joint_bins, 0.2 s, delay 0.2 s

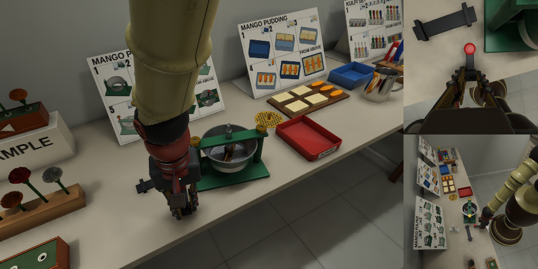R joints -15 24 26 103 -5 25 30, 545 133 36, 5 -2 -100, -18 -98 1, 25. Torso joints 255. Base. Camera 256 168 506, 72 -24 -65, -37 -93 -7

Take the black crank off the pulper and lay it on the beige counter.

128 129 128 127 127 128 129 81 128 128 128 128
